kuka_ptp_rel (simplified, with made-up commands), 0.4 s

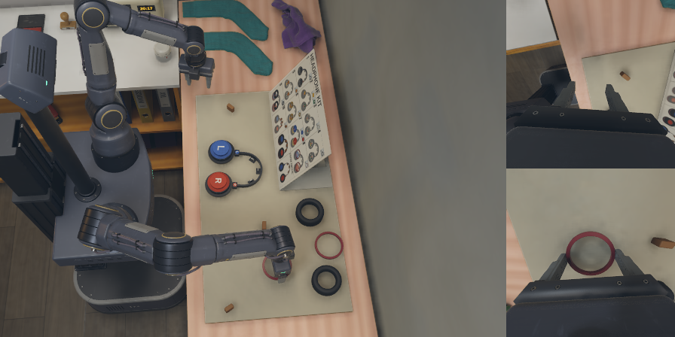R joints 20 46 19 74 -38 64 4, 571 -304 48, 1 0 -100, -13 99 0, 91. L joints 25 5 13 113 -24 60 -105, 360 331 143, 0 0 -100, 97 -26 0, 58. Torso joints 459. Base. Camera 441 -787 1706, 4 44 -90, 100 -8 1

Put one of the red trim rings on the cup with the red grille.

R: PTP_REL {A1 -7.02, A2 -7.20, A3 0.19, A4 15.44, A5 -0.79, A6 -5.84, A7 12.90}
R: GRIP(80.9)
L: PTP_REL {A1 -0.03, A2 0.01, A3 0.02, A4 -0.05, A5 -0.01, A6 0.06, A7 0.04}
